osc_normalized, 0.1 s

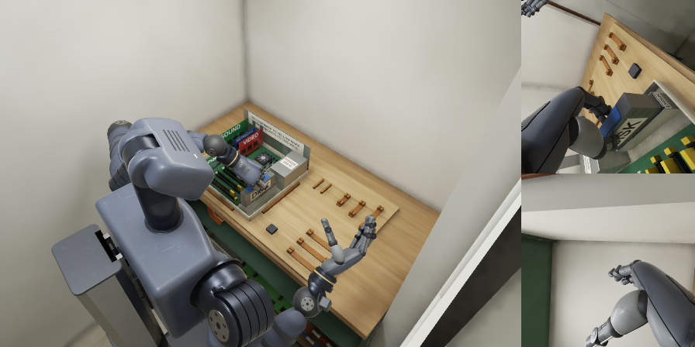R 422 -193 341, 44 58 68, 82 -56 -5, 96, tips 15 -12 123, 21 106 124, 4 106 125, -13 107 122, -28 104 102. L 452 210 112, 50 5 -87, -11 99 0, 21, tips 14 -29 124, 24 -64 125, 6 -64 125, -10 -42 56, -22 -42 51. Base. Camera -82 -491 1088, 43 55 -72, 78 -63 -2

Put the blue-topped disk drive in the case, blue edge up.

[0.000, 0.000, 0.000, 0.000, 0.000, 0.000, -1.00, 0.000, 0.000, 0.000, 0.000, 0.000, 0.000, 0.000, 0.000, 0.000, 0.000, 0.000, 0.000, 0.000, 0.000, 0.000, -0.002, 0.002, 0.000, 0.000, 0.000, 0.000, 0.52, -0.003, 0.010, 0.001, 0.001, -0.013, 0.000, 0.001, -0.013, 0.001, 0.000, 0.000, 0.000, 0.000, 0.000, 0.000, 0.000, 0.000, 0.000]
